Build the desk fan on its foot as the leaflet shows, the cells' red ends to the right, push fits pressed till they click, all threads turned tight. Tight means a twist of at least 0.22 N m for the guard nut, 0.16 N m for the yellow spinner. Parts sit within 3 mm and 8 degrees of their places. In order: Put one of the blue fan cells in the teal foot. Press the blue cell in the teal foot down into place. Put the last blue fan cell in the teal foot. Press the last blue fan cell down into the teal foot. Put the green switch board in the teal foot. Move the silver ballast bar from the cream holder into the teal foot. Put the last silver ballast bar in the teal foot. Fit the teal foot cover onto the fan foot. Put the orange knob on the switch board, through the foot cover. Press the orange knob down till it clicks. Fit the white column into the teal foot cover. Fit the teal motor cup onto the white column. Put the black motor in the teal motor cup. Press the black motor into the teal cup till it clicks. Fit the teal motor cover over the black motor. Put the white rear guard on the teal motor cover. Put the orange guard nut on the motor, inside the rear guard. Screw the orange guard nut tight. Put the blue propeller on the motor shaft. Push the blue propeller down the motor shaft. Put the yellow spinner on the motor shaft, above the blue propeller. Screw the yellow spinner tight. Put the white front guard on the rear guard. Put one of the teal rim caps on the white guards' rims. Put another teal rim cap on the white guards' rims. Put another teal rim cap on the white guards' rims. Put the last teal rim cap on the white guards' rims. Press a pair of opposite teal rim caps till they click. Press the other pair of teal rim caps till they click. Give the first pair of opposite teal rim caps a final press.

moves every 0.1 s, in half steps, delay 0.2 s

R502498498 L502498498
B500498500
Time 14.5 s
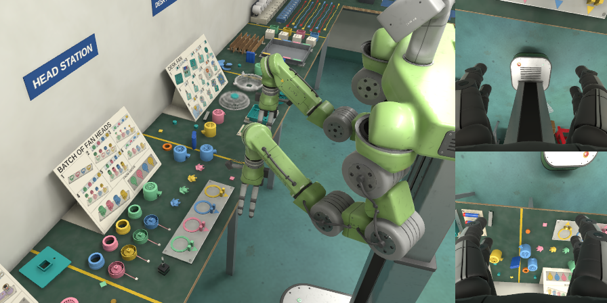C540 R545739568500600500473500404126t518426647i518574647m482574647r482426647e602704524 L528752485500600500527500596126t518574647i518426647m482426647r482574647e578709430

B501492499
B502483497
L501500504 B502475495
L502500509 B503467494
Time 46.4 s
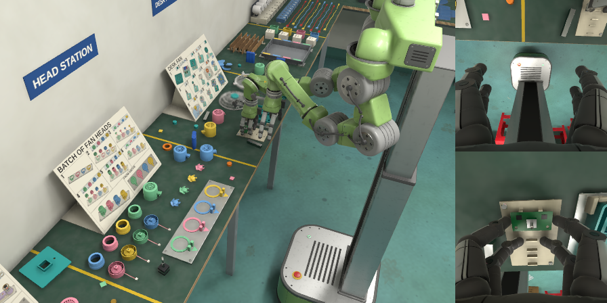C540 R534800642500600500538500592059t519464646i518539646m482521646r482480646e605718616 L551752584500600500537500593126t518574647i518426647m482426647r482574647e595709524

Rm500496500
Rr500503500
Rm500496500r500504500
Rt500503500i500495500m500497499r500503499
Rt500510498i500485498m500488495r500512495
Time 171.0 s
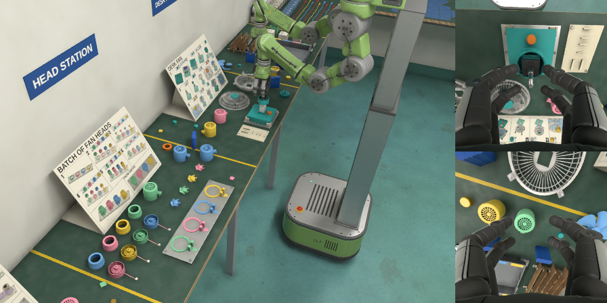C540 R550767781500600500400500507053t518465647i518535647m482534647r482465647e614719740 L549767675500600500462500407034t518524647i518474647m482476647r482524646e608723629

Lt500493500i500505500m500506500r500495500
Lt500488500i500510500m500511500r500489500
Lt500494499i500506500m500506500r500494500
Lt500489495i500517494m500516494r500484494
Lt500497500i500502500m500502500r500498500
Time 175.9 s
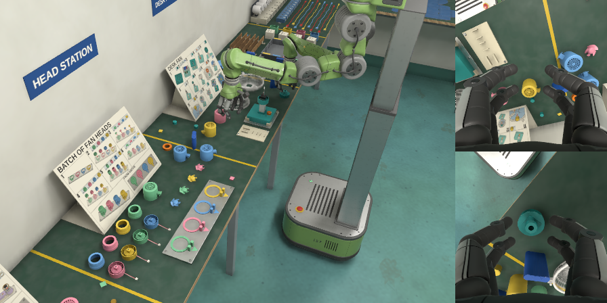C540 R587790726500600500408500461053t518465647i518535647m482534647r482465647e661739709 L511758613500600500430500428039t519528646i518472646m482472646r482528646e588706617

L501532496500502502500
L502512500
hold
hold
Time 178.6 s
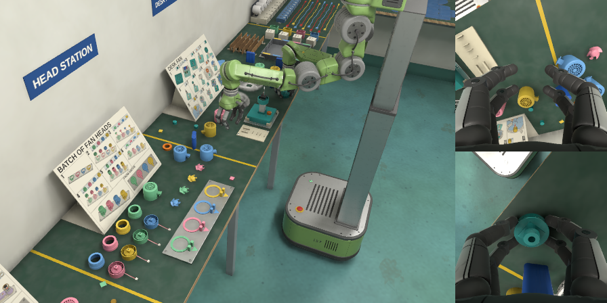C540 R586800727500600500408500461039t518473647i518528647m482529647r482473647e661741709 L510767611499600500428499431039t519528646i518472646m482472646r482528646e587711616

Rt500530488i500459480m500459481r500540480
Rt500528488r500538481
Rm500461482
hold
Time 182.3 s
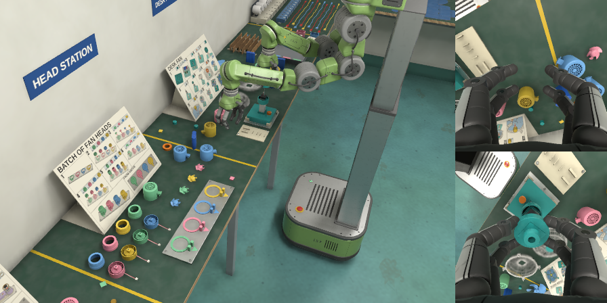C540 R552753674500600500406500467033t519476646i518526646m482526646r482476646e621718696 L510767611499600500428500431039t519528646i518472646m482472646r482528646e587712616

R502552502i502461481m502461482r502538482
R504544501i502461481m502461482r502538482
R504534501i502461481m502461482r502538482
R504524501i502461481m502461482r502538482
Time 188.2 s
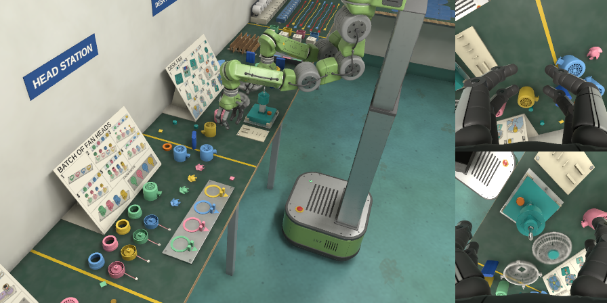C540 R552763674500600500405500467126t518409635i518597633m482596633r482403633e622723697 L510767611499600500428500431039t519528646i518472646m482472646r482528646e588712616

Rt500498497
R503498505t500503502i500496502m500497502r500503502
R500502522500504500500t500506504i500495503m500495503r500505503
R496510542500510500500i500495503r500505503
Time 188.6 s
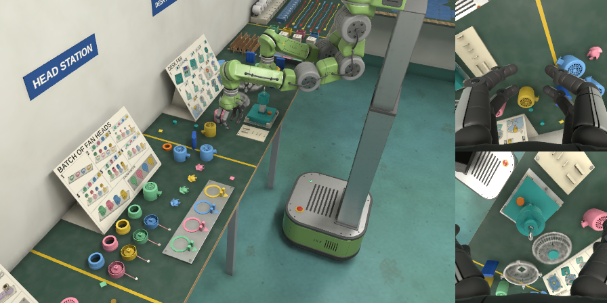C540 R552763674500600500405500467126t518398627i518602629m482601629r482398629e622723697 L510767611499600500428500431039t519528646i518472646m482472646r482528646e588712616

R494524562500518500500t500502501i500496503m500495503r500503502
R490534578500526500500t500509506i500484509m500485509r500514509
R489538587500530500500t500502502i500495503m500495503r500505503
R488540591502534500500t500507505i500489506m500489506r500512507
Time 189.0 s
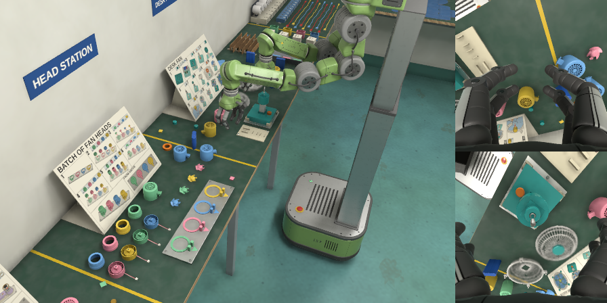C540 R551766683500600500403500475126t518404631i518596632m482596633r482403632e623725700 L510767611499600500428500431039t519528646i518472646m482472646r482528646e588712616

R487536593502538502500t500496498i500509495m500508495r500493495
R487534595500540502500i500508495r500493495
R489530596500540500500
R488528598502540500500
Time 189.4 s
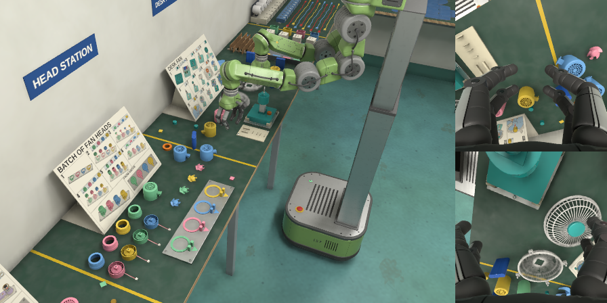C540 R547775703500600500400500500126t518409635i518587638m482587638r482412638e623728707 L510767611499600500428499431039t519528646i518472646m482472646r482528646e588712616

R487524597502540500500
R486520599502538502500
R486518599502536502500
R489514596502532500500
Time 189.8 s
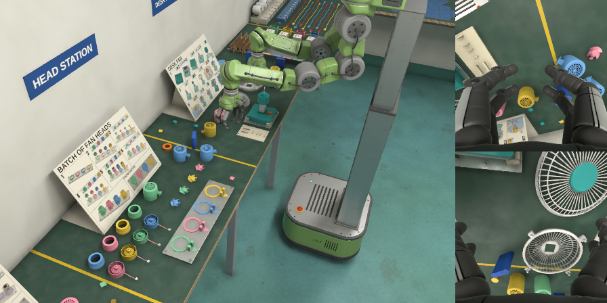C540 R545781721501600500404501527126t518405632i518595633m482595633r482405633e620727714 L510767611499600500428499431039t519528646i518472646m482472646r482528646e588712616

R489508585502526500500
R492508572500520502500
R495512546502512502500
R500514522
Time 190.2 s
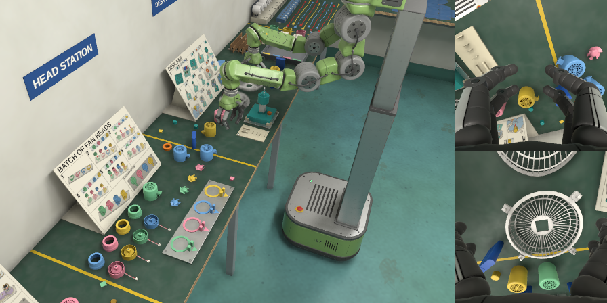C540 R541785745501600500415501553126t518404632i518596633m482596633r482405633e615724723 L510767611499600500428499431039t519528646i518472646m482472646r482528646e588712616

R503510507
R502502500500500500500
hold
hold
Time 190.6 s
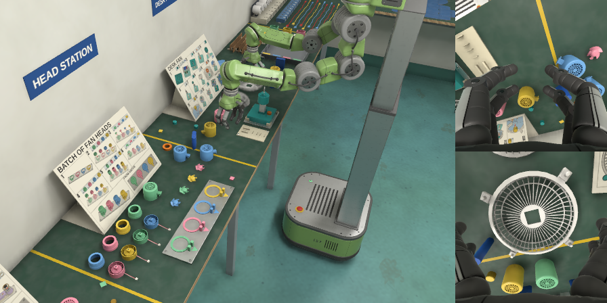C540 R540788752500600500419500558126t518404632i518596633m482596633r482405633e613723726 L510767611499600500428499431039t519528646i518472646m482472646r482528646e588712616

R498522500
R496544501
R498548502
R500538500
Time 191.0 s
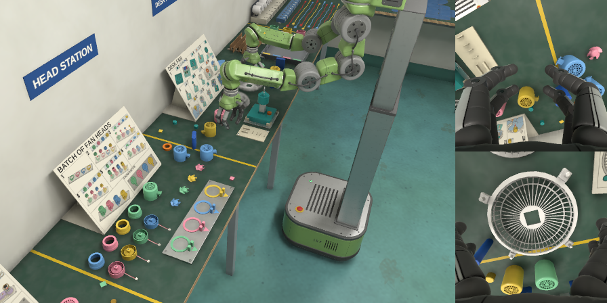C540 R540790751500600500419500558126t518404632i518596633m482596633r482405633e612722726 L510767611499600500428499431039t519528646i518472646m482472646r482528646e588712616

R502520498
R502504498
hold
Rt500504504i500497502m500497502r500503502
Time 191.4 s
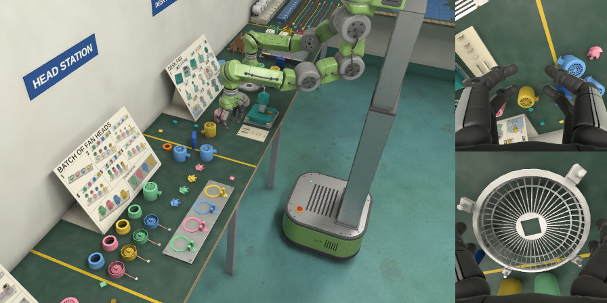C540 R539798751501600500419501558126t518404632i518596633m482596633r482405633e611722726 L510767611499600500428499431039t519528646i518472646m482472646r482528646e588712616

Rt500510508i500491506m500492506r500509506
Rt500514510i500488508m500488508r500512508
Rt500514508i500489507r500511507
Rt500501500i500496503m500495503r500507505
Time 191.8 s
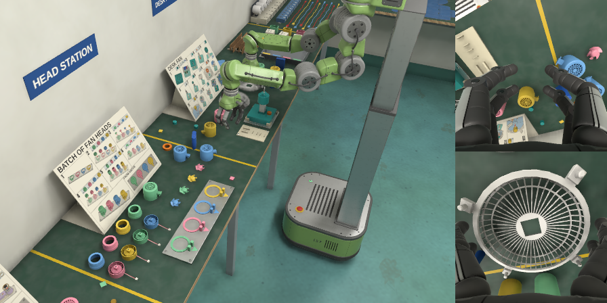C540 R539798751500600500419500558126t518408636i518593635m482593635r482408635e611722726 L510767611499600500428499431039t519528646i518472646m482472646r482528646e588712616

Rt500504502i500492504m500491505r500506503
Rt500509504i500484507m500482508r500514506
Rt500515506i500477509m500476509r500521508
Ri500479508
Rm500479508
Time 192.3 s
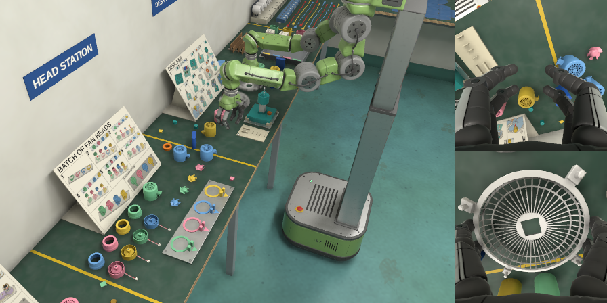C540 R539798751500600500419500558126t518415640i518586639m482587639r482413639e611722726 L510767611499600500428499431039t519528646i518472646m482472646r482528646e588712616

R504502501
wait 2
Rt500507503i500490505m500489505r500510505
Rt500499500i500500501m500500501r500500501
Rt500499499i500501499m500501499r500499499
Rt500499499i500501499m500501499r500499499
Rt500498498i500501498m500501498r500499498
Rt500497498i500502498m500502498r500498498
Rt500492494i500509495m500508495r500492495
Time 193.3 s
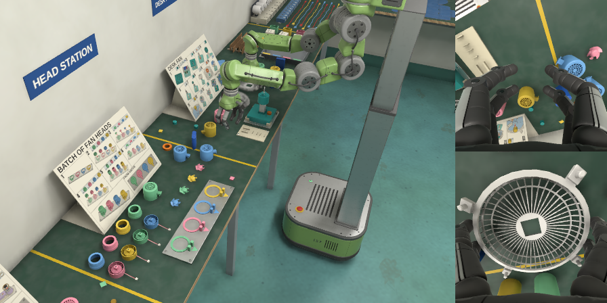C540 R539798751500600500419500558126t518413638i518589637m482589637r482411638e611722726 L510767611499600500428499431039t519528646i518472646m482472646r482528646e588712616

Ri500507496m500507496
Rr500495497
hold
hold
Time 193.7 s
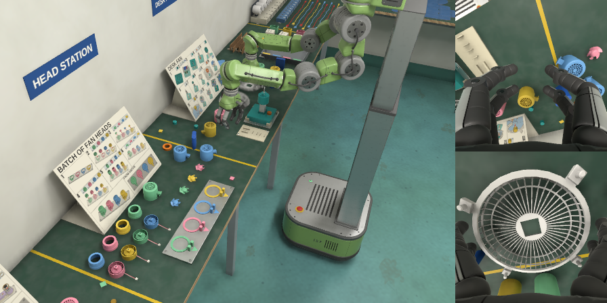C540 R539798751500600500419500558126t518406633i518596633m482595633r482405633e611722726 L510767611499600500428499431039t519528646i518472646m482472646r482528646e588712616

hold
R502480500
R502462500
R502442500
R504434499
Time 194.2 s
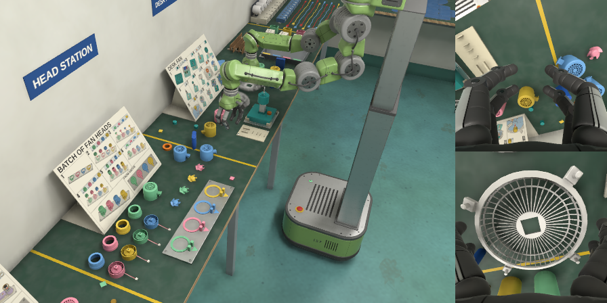C540 R539795752500600500419500558126t518405632i518596633m482596633r482404633e611722726 L510767611499600500428499431039t519528646i518472646m482472646r482528646e588712616

R504452499
R502478500
R502506502
R502520502
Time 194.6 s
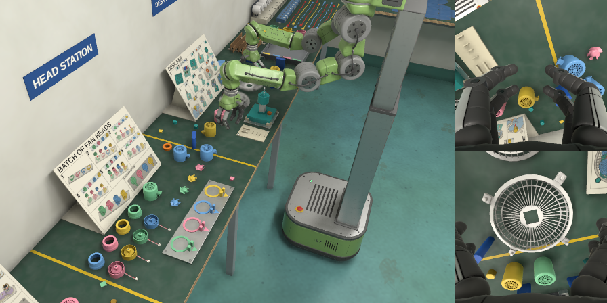C540 R539785751500600500419500558126t518405632i518596633m482596633r482404633e613722726 L510767611499600500428499431039t519528646i518472646m482472646r482528646e588712616

R504518501
hold
R502498498
hold
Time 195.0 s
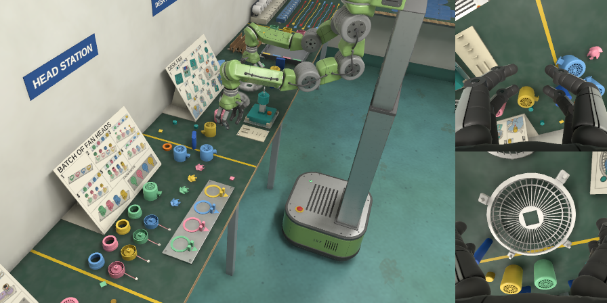C540 R539788752500600500419500558126t518405632i518596633m482596633r482404633e612722726 L510767611499600500428499431039t519528646i518472646m482472646r482528646e588712616

hold
hold
R502522500
R504546503
R504548501
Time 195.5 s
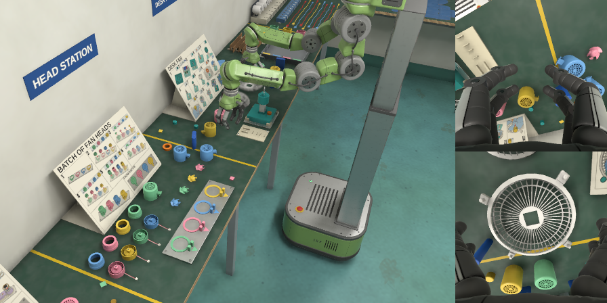C540 R539788751500600500419500558126t518405632i518596633m482596633r482404633e612722726 L510767611499600500428499431039t519528646i518472646m482472646r482528646e588712616

R502538500
R502520500
hold
hold
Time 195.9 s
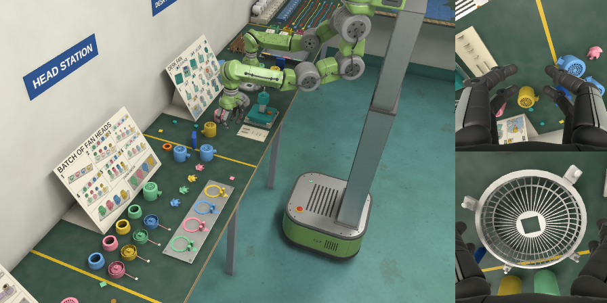C540 R539796752500600500419500558126t518405632i518596633m482596633r482404633e611722726 L510767611499600500428499431039t519528646i518472646m482472646r482528646e588712616

Rt500503503i500497502m500498501r500503501
Rt500509507i500491505m500492505r500508505
Rt500513510i500488508m500488508r500512508
Rt500513509i500489508m500489508r500512509
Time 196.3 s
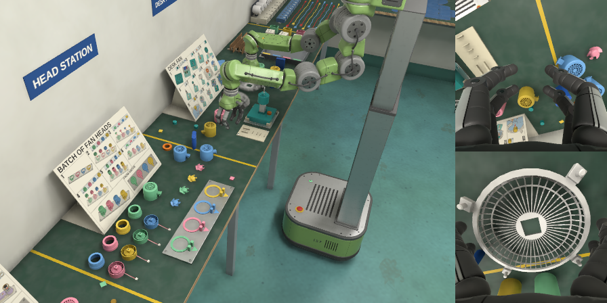C540 R539798752500600500419500558126t518405633i518596633m482595633r482405633e611722726 L510767611499600500428499431039t519528646i518472646m482472646r482528646e588712616

Rt500503502i500489507m500489507r500511507
Rt500504501i500496502m500495502r500504502
R502502500t500509503i500488505m500488505r500511504
Rt500515506i500481507m500481507r500520507
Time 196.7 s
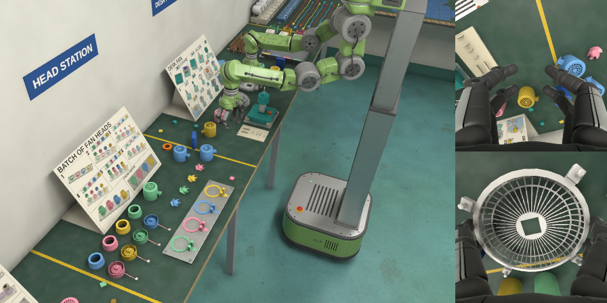C540 R539798752500600500419500558126t518414640i518588639m482587639r482413639e611722726 L510767611499600500428499431039t519528646i518472646m482472646r482528646e588712616

Ri500479508m500479508r500521508
hold
Rt500514506i500481508
Rm500481508
hold
Rt500511505i500486506m500486506r500515506
Rt500503502i500495503m500495503r500505503
Rt500499500i500501500m500501500r500499500
Rt500499499i500501499m500501499r500499499
Rt500498499i500501499m500501499r500498499
Rt500498498i500502498m500502498r500498498
Rt500494495i500506496m500506496r500494496
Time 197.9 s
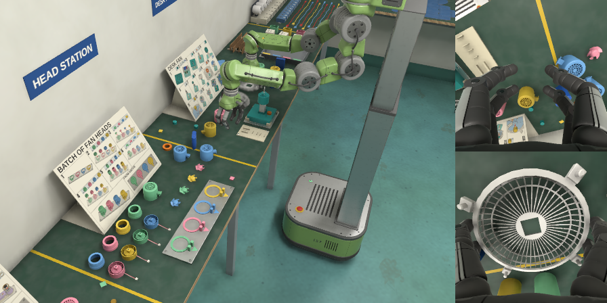C540 R539798752500600500419500558126t519413639i518589638m482588638r482412638e611722726 L510767611499600500428499431039t519528646i518472646m482472646r482528646e588712616

Rt500493494i500507496m500507496r500493496
Rm500506496
Rm500503498
hold
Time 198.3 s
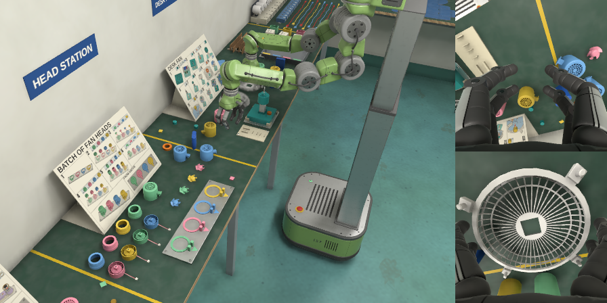C540 R539798752500600500419500558126t519406633i518595634m482594634r482405634e611722726 L510767611499600500428499431039t519528646i518472646m482472646r482528646e588712616

hold
Rt500503503i500498500m500497501r500501500
Rt500509507i500492504m500492505r500507504
Rt500513509i500489507m500488508r500511506
Rt500513508i500488508m500488508r500511507
Rt500506504i500489508m500489507r500510507
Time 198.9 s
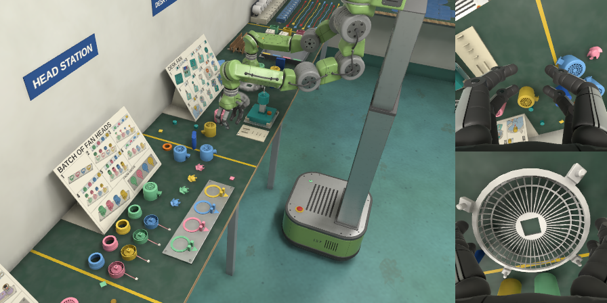C540 R539798752500600500419500558126t519408635i518593634m482593634r482406634e611722726 L510767611499600500428499431039t519528646i518472646m482472646r482528646e588712616

Rt499500500i500498501m500496502r500502501
Rt499506502i500490504m500489505r500509504
Rt500512504i500483506m500482507r500517506
Rt500514506i500481508m500479508r500520508
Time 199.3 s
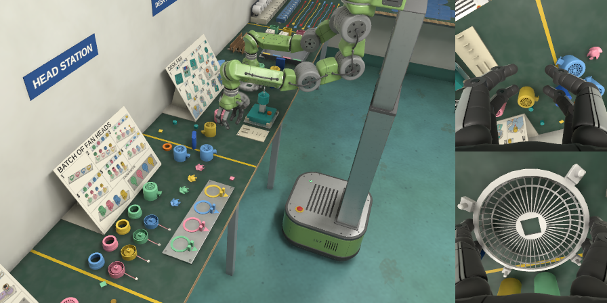C540 R539798752500600500419500558126t519413639i518588639m482587639r482412638e611722726 L510767611499600500428499431039t519528646i518472646m482472646r482528646e588712616

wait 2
R504480499500498500500
R504454499500492500500
R502428498500484500500
R503410496500476500500
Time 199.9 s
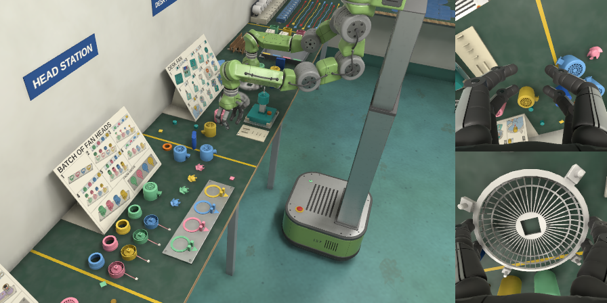C540 R539795752500600500418500557126t519415639i518586639m482586639r482414639e612722726 L510767611499600500428500431039t519528646i518472646m482472646r482528646e588712616

R502398490500468500500
R503394484500464500500
R507394477498460498500
R509398467498458498500
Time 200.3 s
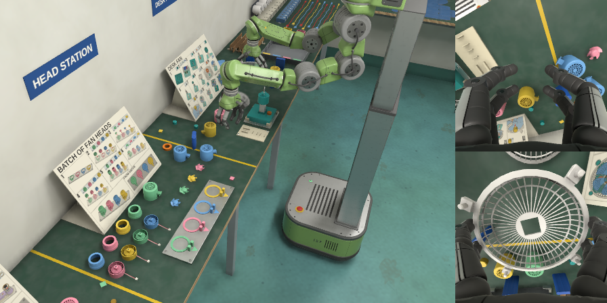C540 R539775750499600501408499539126t519415639i518586639m482586639r482414639e613722725 L510767611499600500428499431039t519528646i518472646m482472646r482528646e588712616

R509406453500456498500
R510416439500452498500
R514432421498452498500
R518448410498452498500
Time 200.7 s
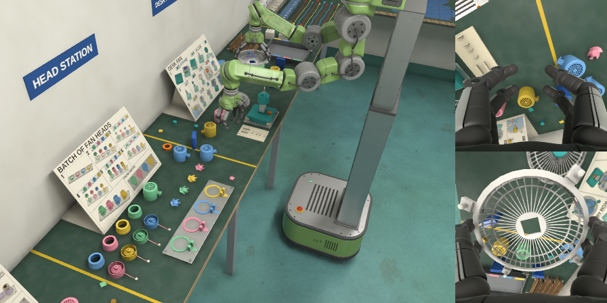C540 R541754742499600501400499507126t519415639i518586639m482586639r482414639e612717723 L510767611500600500428500431039t519528646i518472646m482472646r482528646e588712616

R520462402500450498500
R519474398500450498500t500514506i500483507r500518508
R519484396498452498500
R521490398498454500500
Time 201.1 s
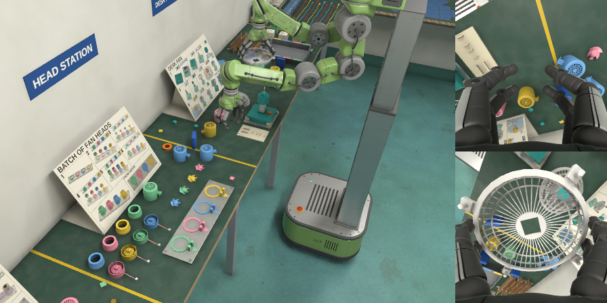C540 R544744721499600501404500470126t519415639i518586639m482586639r482414639e615710715 L510767611499600500428500431039t519528646i518472646m482472646r482528646e588712616

R521492398498456500500
R521494396498458500500
R519498398500462500500
R520502400500464500500
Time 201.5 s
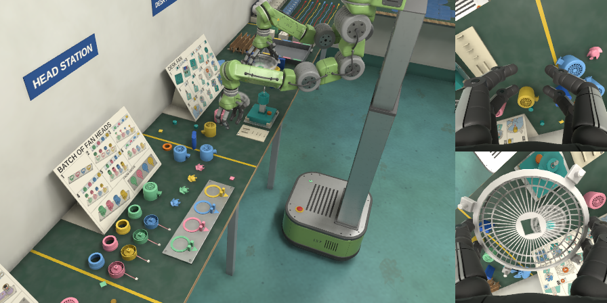C540 R548742698500600500420500439126t519415640i518586639m482586639r482414639e620707706 L510767611499600500428500431039t519528646i518472646m482472646r482528646e588712616

R517514414498470500500
R513530433498476500500
R509536463498484500500
R505534487498492500500
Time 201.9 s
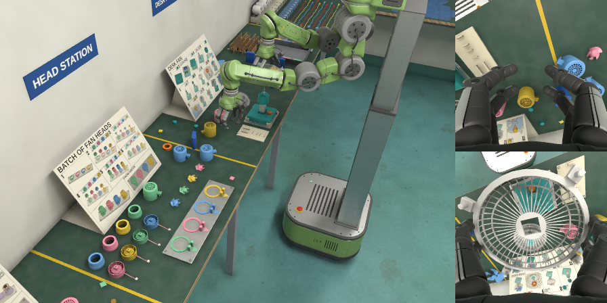C540 R551744678500600501438501421126t519415640i518586639m482586639r482414639e621708698 L510767611499600500428500431039t519528646i518472646m482472646r482528646e587712616

R502520498
Re515464505
Re515458507
Re515456505
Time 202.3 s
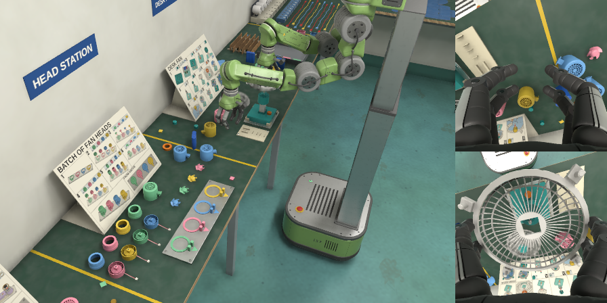C540 R552750674500600500443500418126t519415640i518586639m482586639r482414639e621713696 L510767611499600500428499431039t519528646i518472646m482472646r482528646e588712616

hold
hold
R505518503t500515507i500484507m500481508r500517507
R507538504e509520504
R505546503e511520504
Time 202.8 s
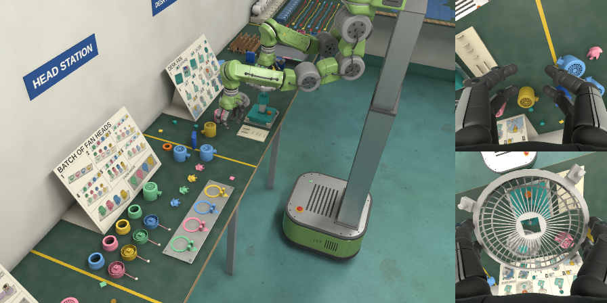C540 R552750674500600500443500418126t519415640i518586639m482586639r482414639e621713696 L510767611499600500428500431039t519528646i518472646m482472646r482528646e588712616

R504544501
R502534500
R502522500
R504516501
